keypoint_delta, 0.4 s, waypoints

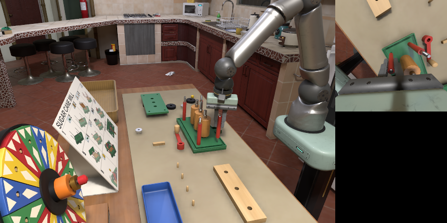R 205 472 842, 0 100 0, -99 0 17, 15. Base. Camera 592, 0 45 90, 100 -1 0

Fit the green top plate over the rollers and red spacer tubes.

R500507501515500497485500502 B500500500
